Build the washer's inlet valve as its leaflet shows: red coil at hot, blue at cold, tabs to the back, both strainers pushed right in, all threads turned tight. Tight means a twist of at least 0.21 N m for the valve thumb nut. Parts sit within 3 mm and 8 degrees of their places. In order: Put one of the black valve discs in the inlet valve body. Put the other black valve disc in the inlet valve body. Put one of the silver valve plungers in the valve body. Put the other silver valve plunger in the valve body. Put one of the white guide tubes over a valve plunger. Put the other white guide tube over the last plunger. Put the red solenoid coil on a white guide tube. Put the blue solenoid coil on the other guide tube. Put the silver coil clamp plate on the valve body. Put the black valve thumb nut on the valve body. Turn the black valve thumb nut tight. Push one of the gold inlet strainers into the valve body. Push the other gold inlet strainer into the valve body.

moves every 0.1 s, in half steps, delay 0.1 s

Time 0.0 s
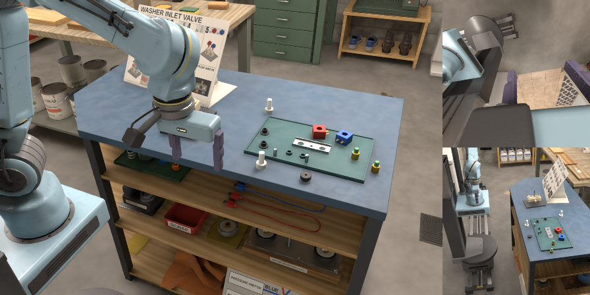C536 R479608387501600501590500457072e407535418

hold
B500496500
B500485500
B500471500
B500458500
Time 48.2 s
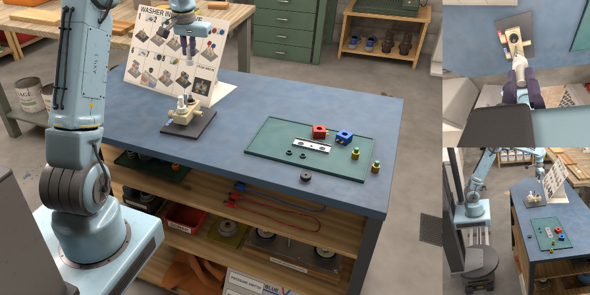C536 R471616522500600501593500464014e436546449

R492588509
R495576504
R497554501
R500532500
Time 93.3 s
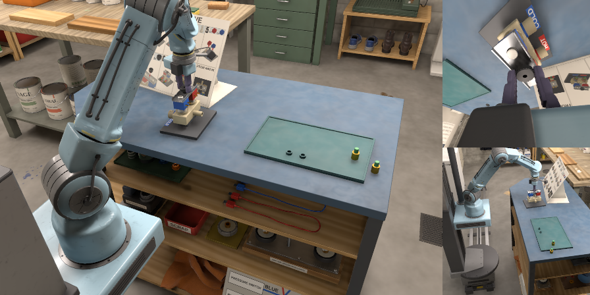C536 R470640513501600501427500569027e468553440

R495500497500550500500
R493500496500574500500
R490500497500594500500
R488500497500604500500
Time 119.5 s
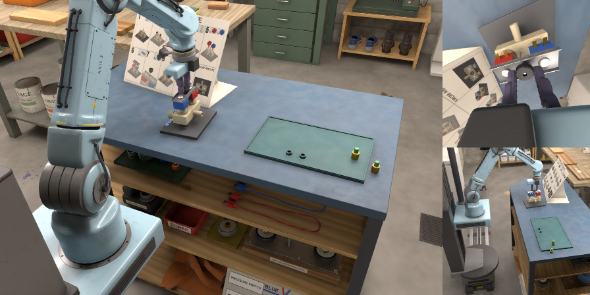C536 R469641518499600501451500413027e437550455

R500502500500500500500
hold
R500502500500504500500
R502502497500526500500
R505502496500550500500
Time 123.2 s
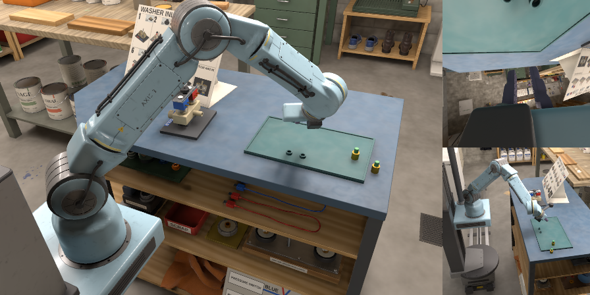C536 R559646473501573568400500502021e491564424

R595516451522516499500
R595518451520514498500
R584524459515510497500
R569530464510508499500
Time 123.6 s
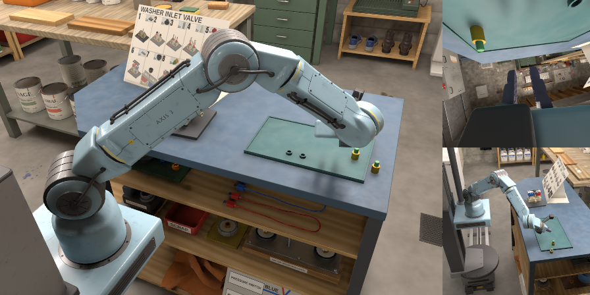C536 R580649462511561578401500514021e504577415

R543530478
R519526490501502498500
R505514499
hold
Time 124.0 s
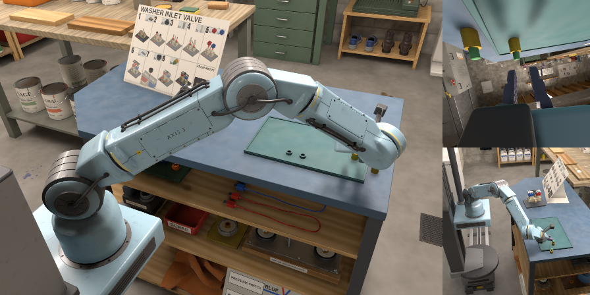C536 R590655456514557581402499518021e511587411

hold
hold
R500510507
R504518514
R505526519
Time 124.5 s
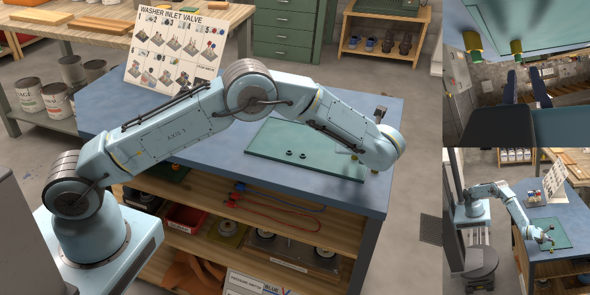C536 R590656457515557581402500518021e511588411

R504526521
R502518517
R501512510500500500479
R502506504
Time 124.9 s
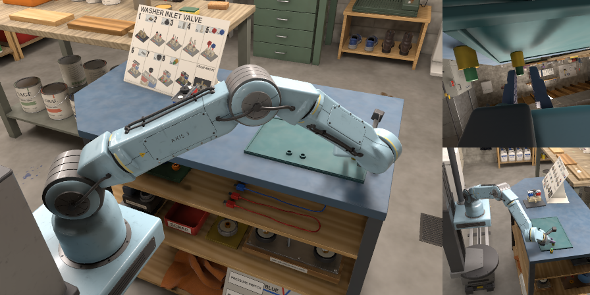C536 R591661461515557581402500518021e513592413

hold
hold
R500502500
hold
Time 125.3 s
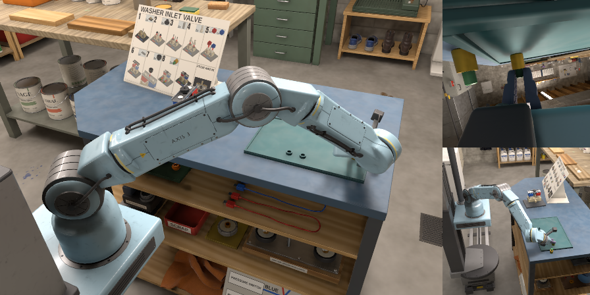C536 R591661461514557581402500518011e513593414

R500500500
R500486500
R494468503
R470450515497498501500
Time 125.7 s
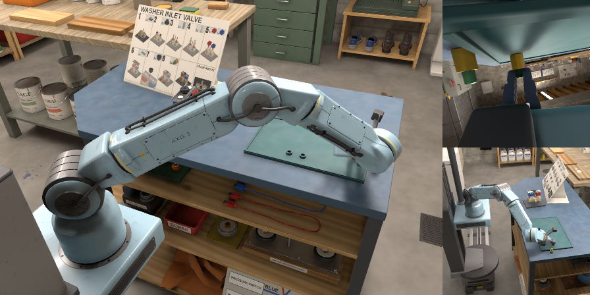C536 R591661461514557581402500518010e513592414

R447446527495494501500
R425452537488490500500
R411468541483486502500
R404478546479482504500
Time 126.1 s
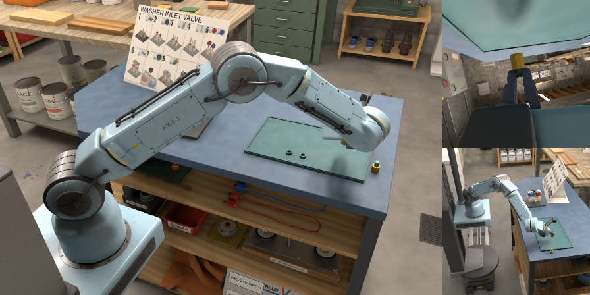C536 R581650467511561579401500514010e505579418

R405484544477480503500
R404486546477478500500
R402486545475476499500
R405488544472476500500
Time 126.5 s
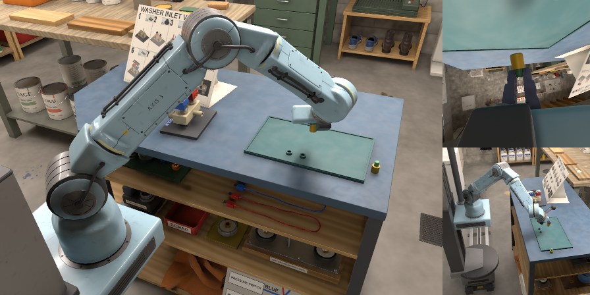C536 R560646477500573569400501500010e492566426

R405488544470476499500
R405488544471476497500
R406486543471474495500
R405486544470472492500
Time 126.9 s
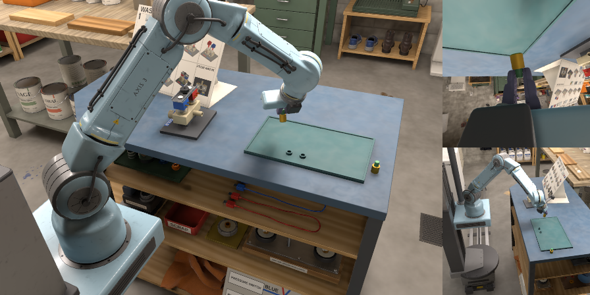C536 R539643486490585551402500482010e479558436

R408486544470472492500
R406486543469472489500
R408484544470472487500
R408484544471474486500
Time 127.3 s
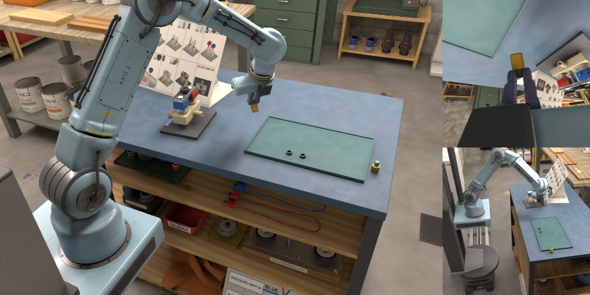C536 R518640496488595529408500461010e463553444

R409486545471474486500
R409484545472472484500
R411484546473472482500e438496524
R409482545476472481500e436498523
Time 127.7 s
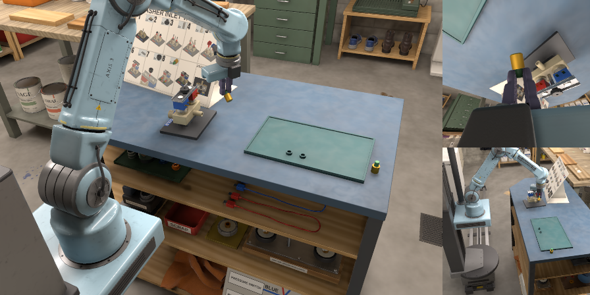C536 R498637505496600506418500443010e448550451

R409484545477474480500e434502526
R411484546478474478500
R413484547480474479500
R411484546482476480500
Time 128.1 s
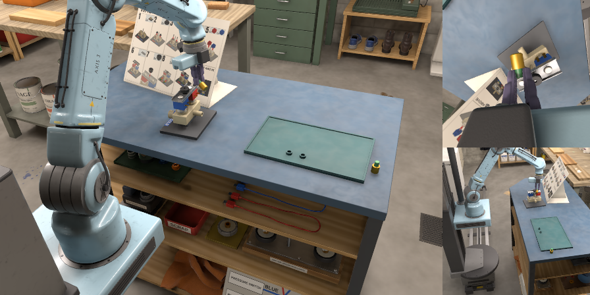C536 R478633515512599489431500428010e434551457

R411486546484476479500
R412494548485476478500
R415506548485478478500
R426534545487480479500
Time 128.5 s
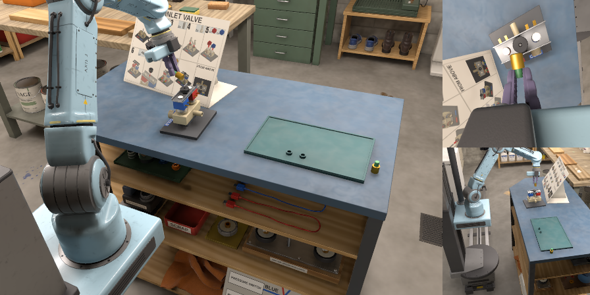C536 R461630524527594481444500417010e420554463

R441560538490480481500
R468584523492482482500
R496594507493484484500
R514590499494488490500
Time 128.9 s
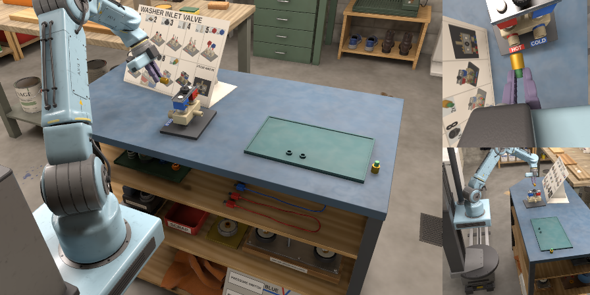C536 R446642533547586478458500409010e408564472

R519576495497492494500
R517554494
R510532494
R504514498
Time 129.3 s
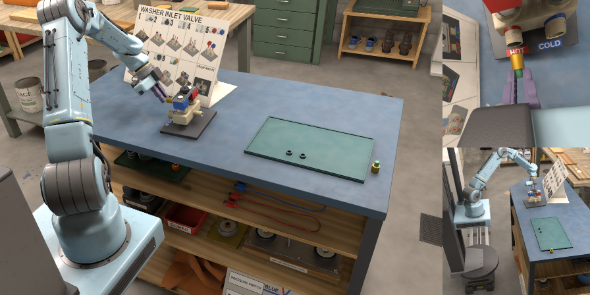C536 R450659532553582479464500407010e406571478

hold
hold
hold
R509500496502500501500
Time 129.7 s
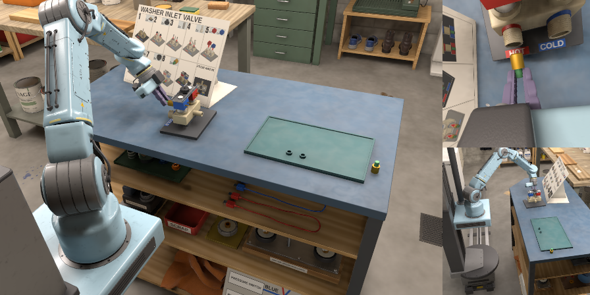C536 R450661532553582479464500407010e406572478

R517500494
R524500491
R524500491
R524500491
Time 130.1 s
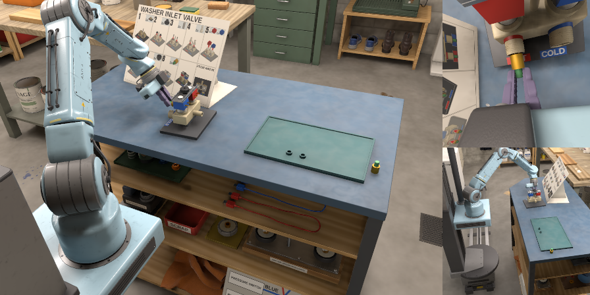C536 R454661530553583480464500407010e408571478

R524498491
R517498494
R511500497
hold
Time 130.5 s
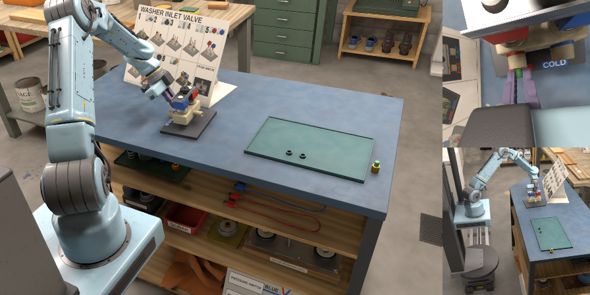C536 R458661529552583480464500407010e410570478

R501500498
hold
hold
R503500499500500500510
hold
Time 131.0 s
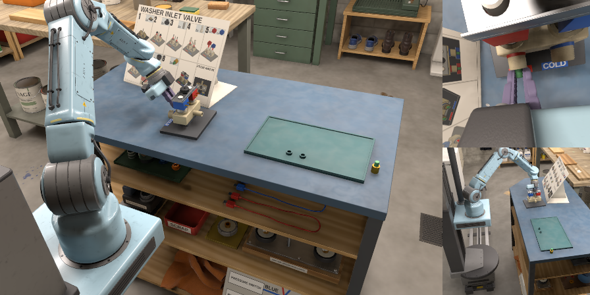C536 R458661529553583480464500407010e411570478

hold
hold
R501500498
R502500501
R501500505
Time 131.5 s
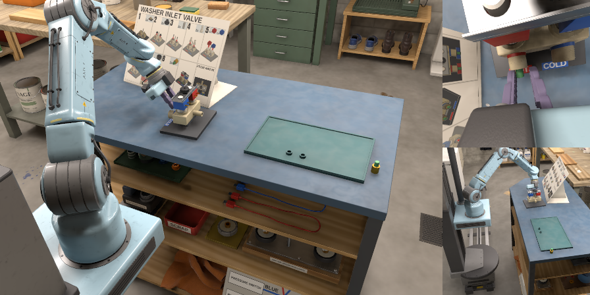C536 R458661529553583480464500407021e411570478

R492494509
R481484510
R480470507
R492458502
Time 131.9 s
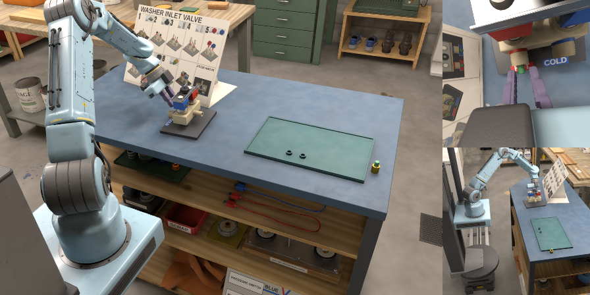C536 R457659530553583480464500407021e410570478

R507434495501504505500
R521414484504510509500
R542414471506514513500
R557430461508518518500
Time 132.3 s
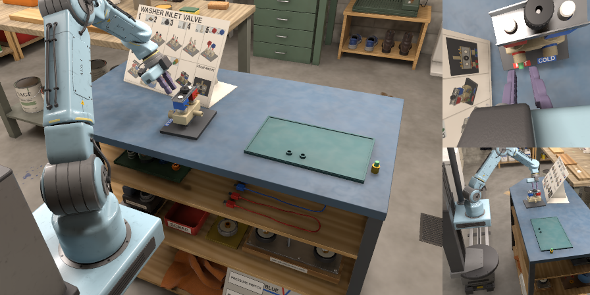C536 R458645529549585480461500408021e412563471

R574450453511520520500
R581468448511522520500
R586484443513524521500
R587498442515524522500
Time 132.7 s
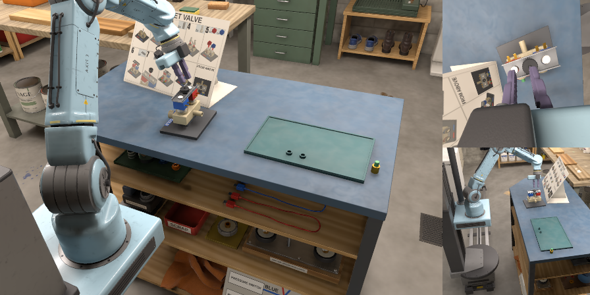C536 R470634521536591480450501413021e424554462

R586506443516524523500
R587512446519526523500
R588514444519526523500
R588514445522526522500e577498466
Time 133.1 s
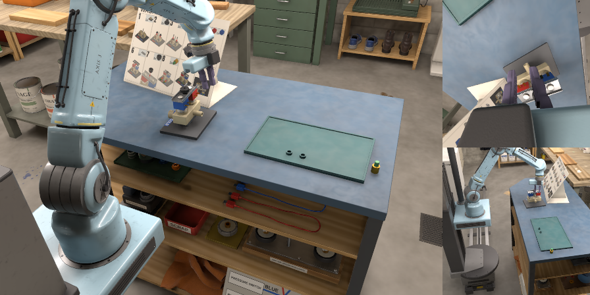C536 R492634507514598488433501426021e439550455

R587516446525528521500e577502464
R587514446526528520500e573506466
R587514449526528520500e573510466
R590514448527528518500
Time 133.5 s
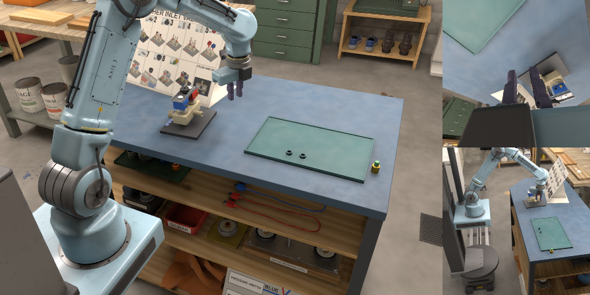C536 R508637496499600502420500440021e455551448

R590514448529528514500
R590514448530530513500
R588514447530528513500
R590514448531528511500
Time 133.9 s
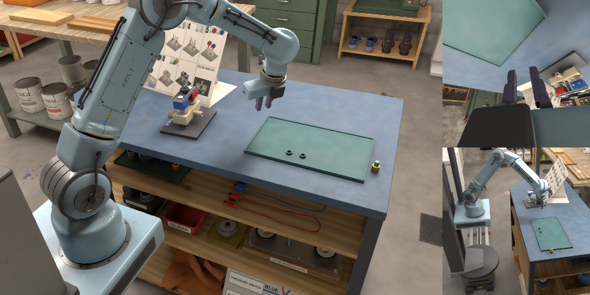C536 R531640484489596527408500461021e471554439

R593512448532528509500
R592510449530526508500
R593512448529526505500
R592512449529526503500
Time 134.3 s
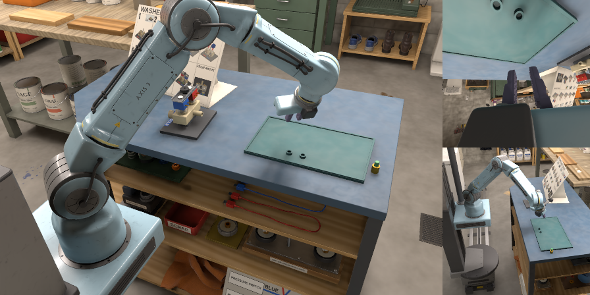C536 R551643472490586551402500481021e486561429

R593512448527524502500
R593512448527524502500
R594512446526522499500
R594514446524520498500
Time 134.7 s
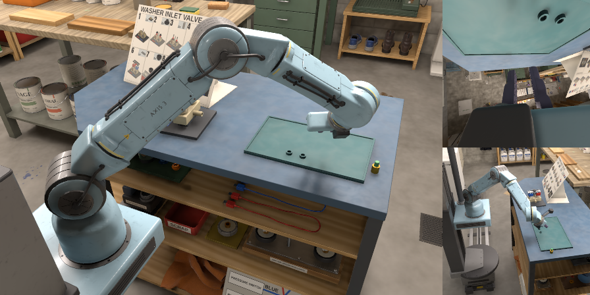C536 R569645462498575566400500497021e500571418

R596518447523520497500
R589524450520518498500
R575534458514514499500
R557544466508508498500
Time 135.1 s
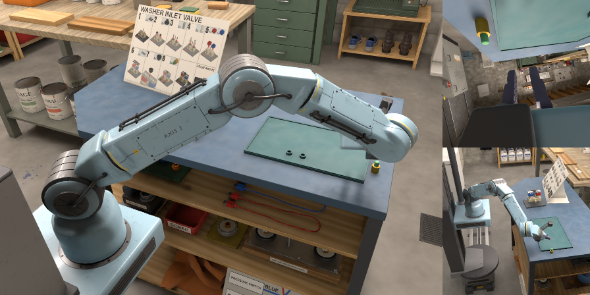C536 R592649449511561579401500514021e511587408

R534542481
R513532494
R502516501500500500500
hold
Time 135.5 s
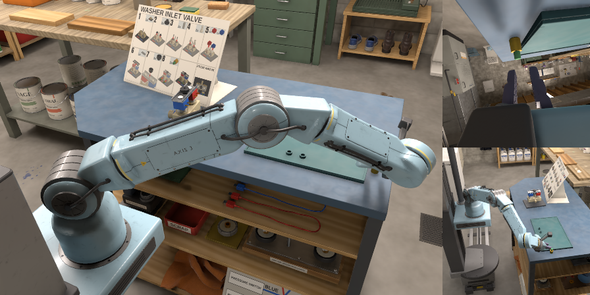C536 R600657443515557581402500518021e517599404

hold
hold
R502508508
R505518515
R506526522
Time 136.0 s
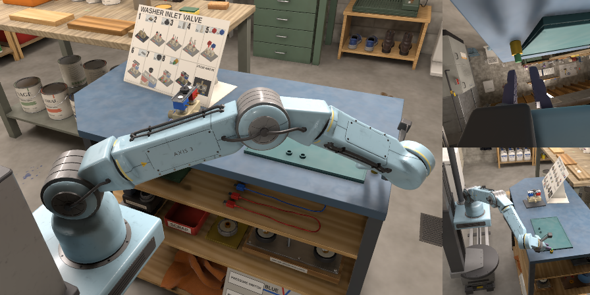C536 R600657444515557581402500518021e517600404

R506526522
R503518518
R501512510500500500479
R500504504
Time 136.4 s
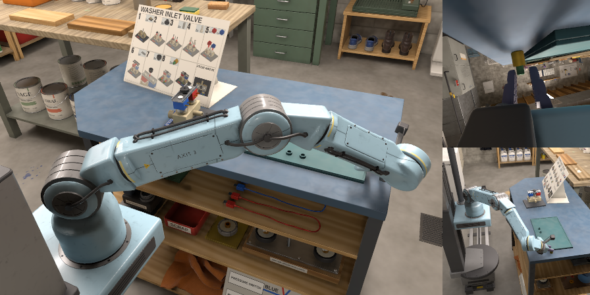C536 R602663448514557581402500518021e518604406

hold
hold
hold
hold
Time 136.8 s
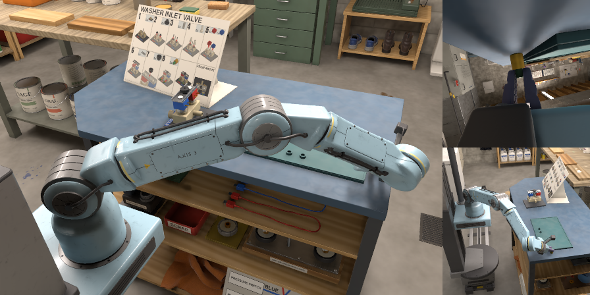C536 R602663449514557581402500518011e519605406

R500498500
R499486502
R494472503
R467460513497498501500
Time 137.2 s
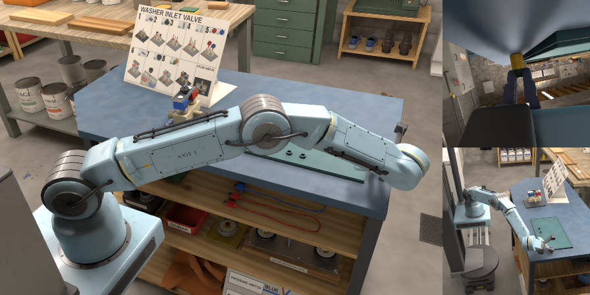C536 R602662449514557581402500518010e518604407

R438458527496496500500
R416462537490492501500
R405474540485486503500
R402482541482484503500
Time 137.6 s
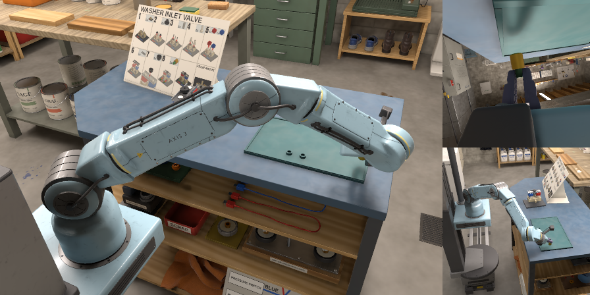C536 R590654454512560579401501515010e511587410

R402484541479482504500
R402486541477480503500
R401486540475478499500
R402486538475478499500
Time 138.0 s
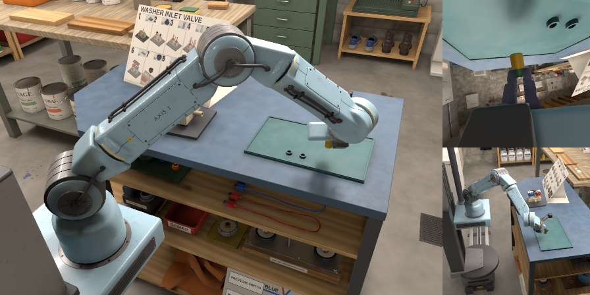C536 R568650463501571570400500502010e499571419

R403484539475478499500
R404484539471476497500
R404484539471476497500
R404486539471476495500
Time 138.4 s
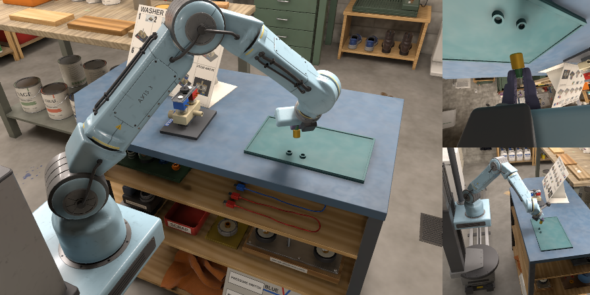C536 R547647472492583555401501485010e485560428

R403486539472474493500
R405484540473474491500e430468529
R405484540471474490500
R404482539470474487500
